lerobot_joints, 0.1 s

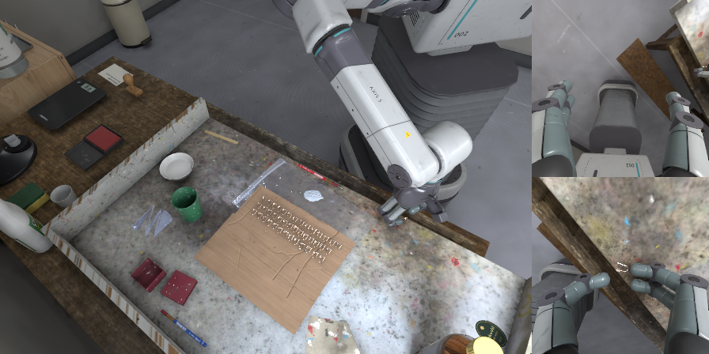R joints -27 124 24 101 -70 60 -77, 565 -358 753, 0 0 -100, 22 -97 0, 25, tips 0 -22 129, 12 20 130, -12 20 130. L joints 119 15 -71 77 -85 113 -25, 566 -8 1027, 0 0 -100, 0 -100 0, 126, tips 0 75 145, 12 -74 147, -12 -74 147. Torso joints 108. Camera 891 -674 1428, -59 3 -80, 14 99 -7
{"right_j1.pos": -26.9, "right_j2.pos": 123.9, "right_j3.pos": 23.6, "right_j4.pos": 101.3, "right_j5.pos": -70.1, "right_j6.pos": 60.4, "right_j7.pos": -76.7, "right_grip.pos": 20, "right_thumb_x.pos": 0.0, "right_thumb_y.pos": -21.9, "right_thumb_z.pos": 129.0, "right_index_x.pos": 11.5, "right_index_y.pos": 20.5, "right_index_z.pos": 130.4, "right_middle_x.pos": -11.5, "right_middle_y.pos": 20.5, "right_middle_z.pos": 130.4, "left_j1.pos": 118.7, "left_j2.pos": 14.9, "left_j3.pos": -70.8, "left_j4.pos": 77.1, "left_j5.pos": -85.1, "left_j6.pos": 113.3, "left_j7.pos": -25.1, "left_grip.pos": 100, "left_thumb_x.pos": 0.0, "left_thumb_y.pos": 75.1, "left_thumb_z.pos": 145.4, "left_index_x.pos": 11.5, "left_index_y.pos": -74.1, "left_index_z.pos": 146.5, "left_middle_x.pos": -11.5, "left_middle_y.pos": -74.1, "left_middle_z.pos": 146.5, "t1.pos": 107.9}

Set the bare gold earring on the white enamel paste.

{"right_j1.pos": -27.7, "right_j2.pos": 124.0, "right_j3.pos": 23.5, "right_j4.pos": 101.3, "right_j5.pos": -70.4, "right_j6.pos": 59.5, "right_j7.pos": -76.6, "right_grip.pos": 20, "right_thumb_x.pos": 0.0, "right_thumb_y.pos": -22.5, "right_thumb_z.pos": 128.9, "right_index_x.pos": 11.5, "right_index_y.pos": 20.9, "right_index_z.pos": 130.5, "right_middle_x.pos": -11.5, "right_middle_y.pos": 20.9, "right_middle_z.pos": 130.5, "left_j1.pos": 118.7, "left_j2.pos": 14.9, "left_j3.pos": -70.8, "left_j4.pos": 77.1, "left_j5.pos": -85.1, "left_j6.pos": 113.3, "left_j7.pos": -25.1, "left_grip.pos": 100, "left_thumb_x.pos": 0.0, "left_thumb_y.pos": 75.2, "left_thumb_z.pos": 145.4, "left_index_x.pos": 11.5, "left_index_y.pos": -74.1, "left_index_z.pos": 146.5, "left_middle_x.pos": -11.5, "left_middle_y.pos": -74.1, "left_middle_z.pos": 146.5, "t1.pos": 107.9}
